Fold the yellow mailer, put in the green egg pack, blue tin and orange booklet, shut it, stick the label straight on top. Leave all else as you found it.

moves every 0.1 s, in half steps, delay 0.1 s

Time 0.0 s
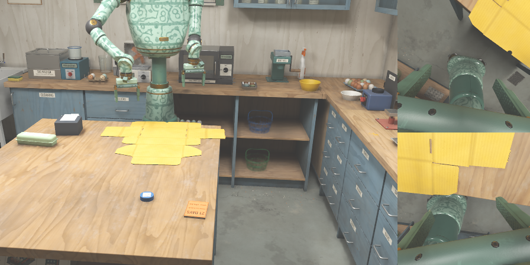C520 R400655801500600500406500467110e351557834 L492639831499600500405499468110e492584903

hold
L498498499
L495498487498504501500e512496491
L488498470495512503500e532492479
L487502458493516506500e550484468
L492506454493518506500e566476458
L510510460497516505500e579466453
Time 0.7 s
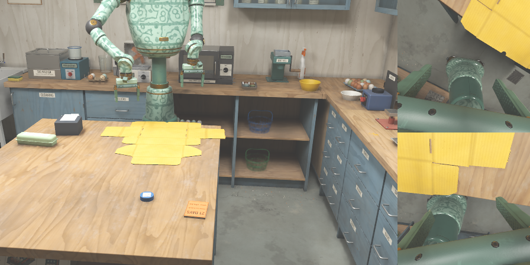C520 R400655801500600500406500467110e351557834 L490639826498600498404497473110e498582898

R501498502 L538516470501510504500e586456451
L569520480504502501500e589446454
L598518487506494498500e587442461
L618512492505486497500e579442469
L618502494503480495500e567446478
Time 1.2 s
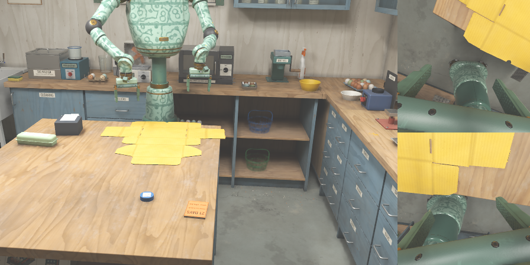C520 R400655801500600500406500467110e351557834 L499643818496600499402496482110e519570886

L602496496501482496500e550456487
L570494500499488496500e531472494
L533496500499494498500e514486498
L508498500
hold
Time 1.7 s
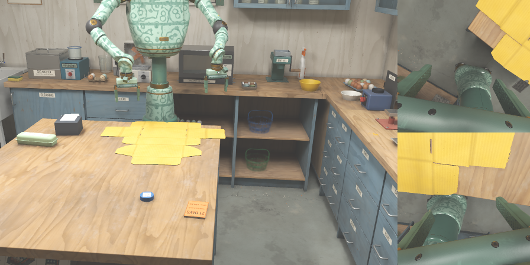C520 R400655801500600500406500467110e351557834 L525643817500600500405500468110e531560883

hold
hold
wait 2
Re496502499 Le505504503
L500498500
Re491506498 Le509510504
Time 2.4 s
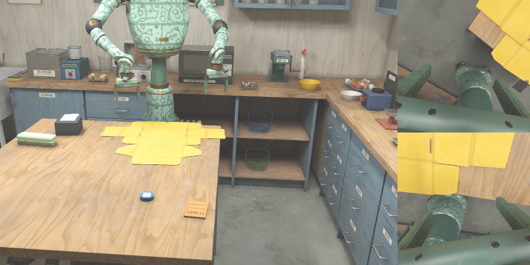C520 R400655801500600500406500467110e350557834 L525644817500600500405500468110e531560883

Re491508496 Le512514505
Re489510497 Le514516507
R500496500e489510497 Le514514505
Re489512497 L501498502e514516505
Re489514497 Le514520505
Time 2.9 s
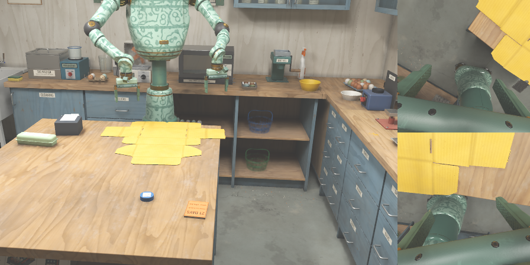C520 R400655801500600500406500467110e348560833 L525643817500600500405500468110e534564884

Re489514497 Le514520505
Re486516495 Le516522504
R500498500e486518495 Le516524504
Re486520495 Le516524504
Re486518495 Le517524502
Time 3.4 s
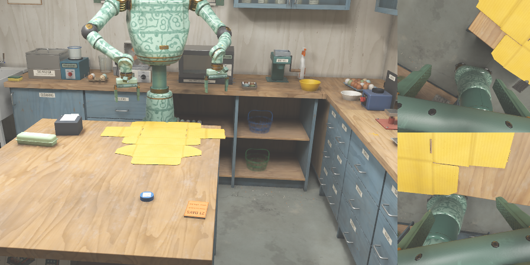C520 R400655801500600500406500467110e344564832 L525643817500600500405500468110e538570885

Re486520495 Le517526502
Re486522495 Le517528502
Re486522495 Le517528502
Re486522495 Le516526500
R500498500e488522495 Le516526500
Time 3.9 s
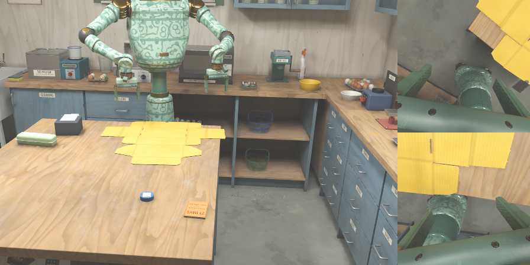C520 R400654801500600500406500467110e340569831 L525643817500600500405500468110e543577886

Re488524495 L500498500500500500500e514526498
Re488522495 Le514526498
Re490522494 Le514524496
Re490524494 Le514524496
Re490524494 Le514524496
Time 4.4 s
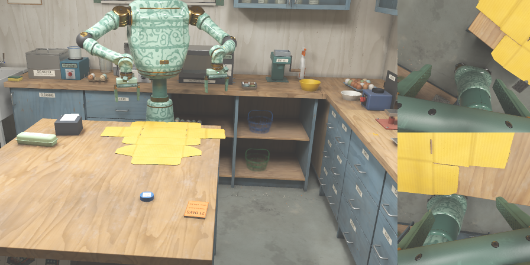C520 R400654801500600499406500467110e337575829 L525643817500600500405500468110e547584885

Re490524494 L501500502e514524496
Re492524494 Le513522495
Re492524494 Le513522495
Re492524494 Le513522495
R501500502e494526493 Le513522493
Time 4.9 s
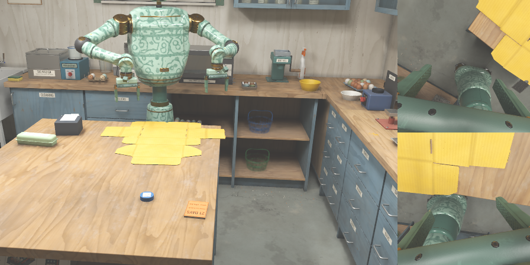C520 R400654801500600499406500467110e334582828 L525643817500600500405500468110e551590884

Re494526493 L500500500500500500500e513522493
Re494524493 Le513520493
Re494524493 L501500502e513520493
R500500500e496526493 Le513520493
Re496524493 Le510518491
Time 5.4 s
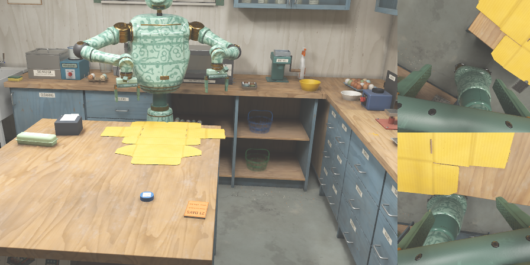C520 R400654801500600500406500467110e332588826 L525643817500600500405500468110e554596882

Re497520495 Le508514492
Re497518495 Le508512492
R501502502e498518494 Le507512494
Re499516496 Le507510494
Re499512496 L500500500e505508495
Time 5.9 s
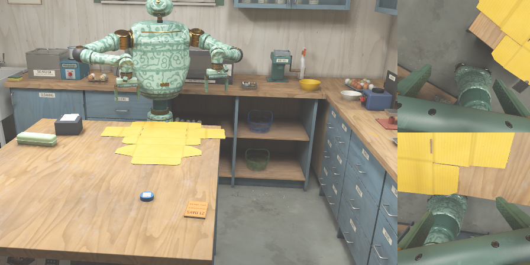C520 R400654801500600500406500467110e331594825 L525643817500600500405500468110e557600881

Re499512496 Le505510495
hold
Re499510498 Le503506497
hold
Re499506498 Le503506497
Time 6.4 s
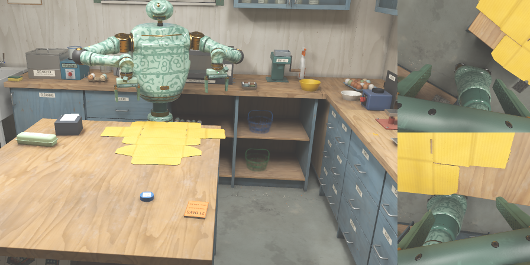C520 R400654801500600500406500467110e331597824 L525643817500600500405500468110e558602880

R500500500 L500500500
hold
hold
hold
hold
B502501498
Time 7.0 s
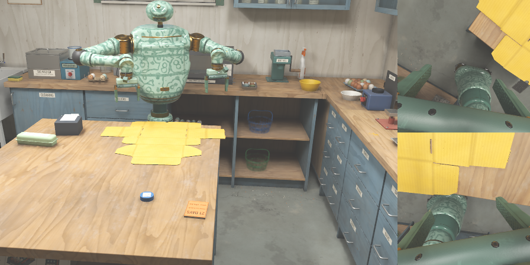C520 R400655801500600500406500467110e331597824 L525643817500600500405500468110e558603879

B505501494
B509502491
B512503487
B515504484
B518504481
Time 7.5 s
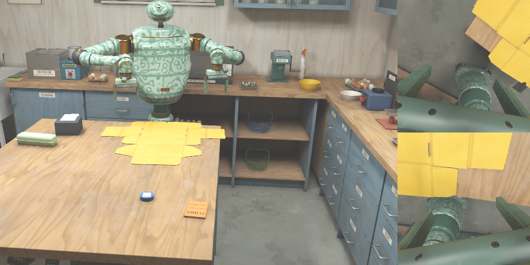C520 R399655799500600500405500469110e330598824 L525643813500600500405500470110e559603873

B521505478
B523506476
B525506474
B526506473
B527506472
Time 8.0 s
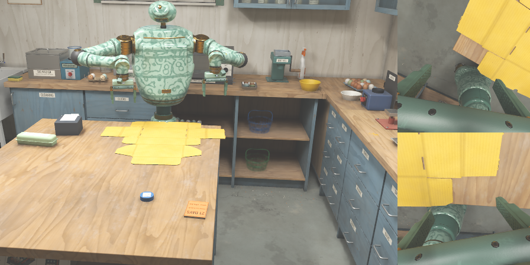C520 R396655792500600500403500478110e329598823 L522643794500600500402500478110e561603852

B527506471
B527506471
B527506471
B526506473
B524506474
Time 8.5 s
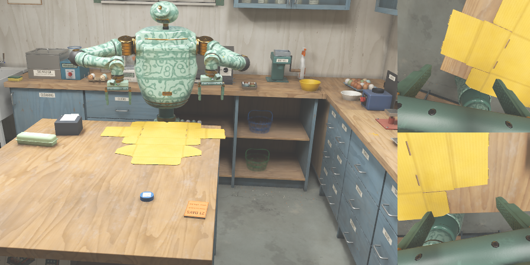C520 R390655784500600500401500488110e327598821 L515643772500600500401500489110e561603826

B523505476
B521505478
B518504481
B515504484
B511503488
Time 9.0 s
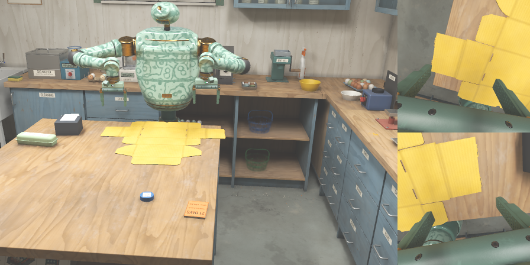C520 R385655778500600500400500496110e326598821 L509644756500600500400500497110e559603805

B508502491
B505501495
hold
hold
hold
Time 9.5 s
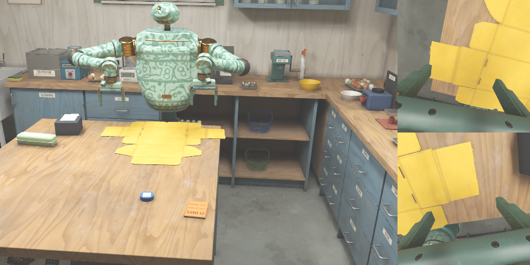C520 R383655776500600500400500500110e325598820 L506644749500600500400500501110e558603798

R515510463500500500460 L504544474500500500460
R529524422500500500460 L504590445500500500460
R537530405500500500460 L507612430500500500460
R535530406500500500460 L506602436498500499460
R534528410498502501460 L504562466498500499460
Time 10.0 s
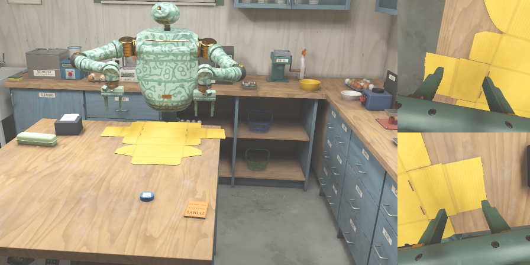C520 R388659763500600500400500500062e333601810 L507659740500600501400500501070e552612797

R534526410498502501468 L501520489498500499460
R536526408 L501500498
R535526414 L500500500498500501500
R521518447498500499500
R508506481
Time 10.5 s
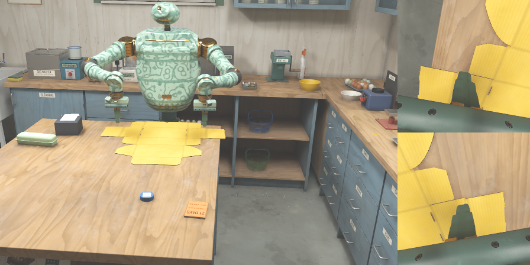C520 R397665741500600501400500501000e353606795 L508667736500600500400500501000e547616796

hold
R498498501
R498506501 L500506500
R498544499 L502536501
R496580499 L503566503
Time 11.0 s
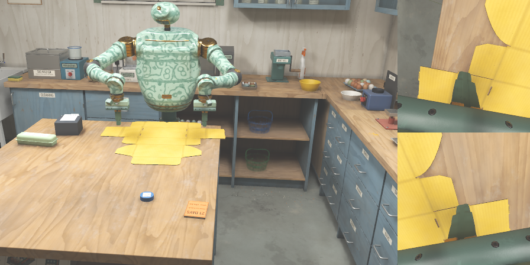C520 R399667736500600500400500501000e355607794 L508668736500600500400500501000e547616796

R498586501 L501576502
R500570500 L501568502
R501546502 L501550504
R501530502 L501536502
R498520501 L500524500
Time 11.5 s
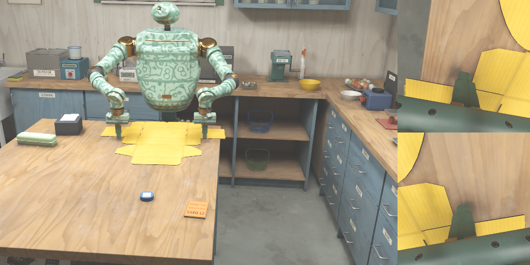C520 R399686736500600500400500501000e359616796 L508685736500600500400500501000e544624798

R501516502 L500516500
L500514500
L499514498
hold
hold
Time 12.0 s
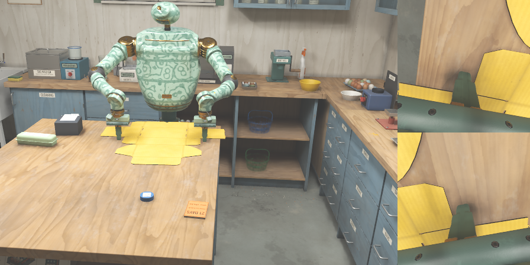C520 R398687736500600499400500501000e360617796 L509688736500600499400500501000e543626799

R509510502 L489508499
R519506501 L481504499
R525504502 L475504498
R525504500 L477504500
R516502500 L484504500501500502500
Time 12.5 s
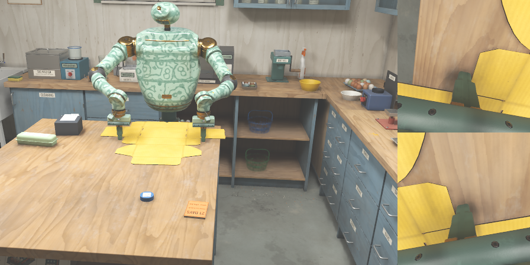C520 R400687736499600500400499501000e361617795 L507688736501600500400501501000e542626798

L490502501
R506500500 L492500500
R506498500 L492498500
R506490500 L492492500
R508482500 L490482501
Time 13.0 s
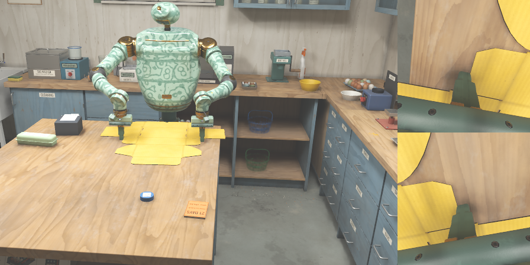C520 R402687736499600500400499501000e361617795 L505688736501600500400501501000e541626798

R513472501 L488470501
R517462502 L484462502
R523458502 L478458502
R525460502 L475460500
R513472501 L486472502
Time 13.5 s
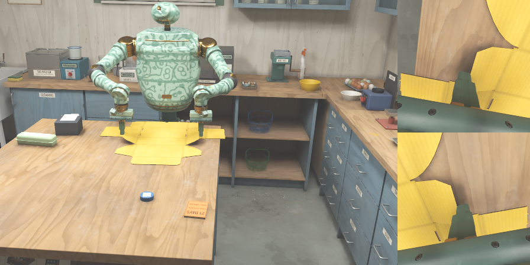C520 R404679736499600500400499501000e360614794 L503680736501600500400501500000e542623797

R496490501 L502490501
R482516501 L518516499
R478538502 L523538500
R484548502 L517548502
R494544502 L506544500
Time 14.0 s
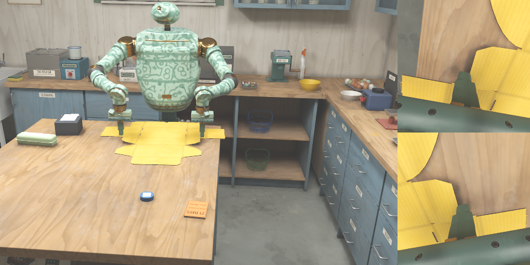C520 R401682736500600500400500501000e359614794 L506683736500600500400500501000e543623797

R504526501 L494526502
R513504501 L486504502
R515484502 L486484502
R517470502 L486470502
R523460500 L478460502
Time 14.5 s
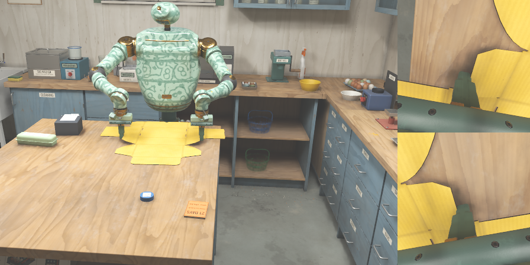C520 R402685736500600500400500501000e361617795 L504686736501600500400501501000e541625798

R531458500 L471456501
R539460500 L461458500
R548464500 L452464500
R554472500 L447472502
R558482499 L445482502499500502500
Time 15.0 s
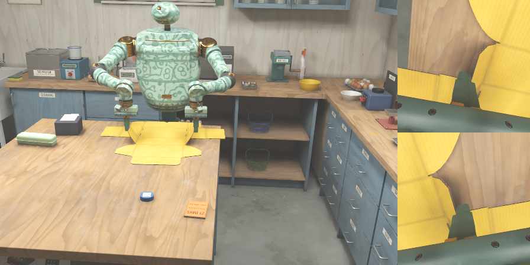C520 R410675736500600500400500501000e363612792 L497676736501600500400501501000e539621794

R558490499500500492500 L442490501498500509500
R558498499500500484500 L441498503500500516500
R552512501498500478500 L445512502502500522500
R548522500500500475500 L453524502500500525500
R539534500499500480500 L461534502499500521500
